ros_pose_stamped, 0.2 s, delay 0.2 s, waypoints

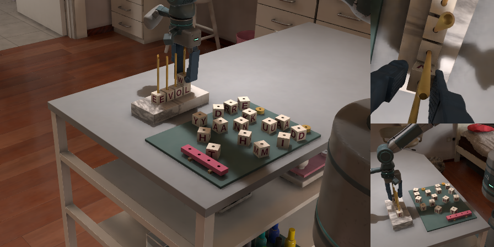R 750 -8 86, 0 0 -100, 99 14 0, 35. Base. Camera -387 827 679, 70 -53 -47, -59 -81 2
pose: {position: {x: 0.7500, y: -0.0082, z: 0.0863}, orientation: {x: 0.656, y: 0.755, z: 0.000, w: 0.001}}
gripper: {position: 0.0348}
base: {forward: 0.0000, left: 0.0000, turn_left: 0.000}

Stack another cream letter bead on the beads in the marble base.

pose: {position: {x: 0.7506, y: -0.0081, z: 0.0910}, orientation: {x: 0.656, y: 0.755, z: -0.001, w: 0.001}}
gripper: {position: 0.0363}
base: {forward: -0.0001, left: 0.0004, turn_left: 0.000}
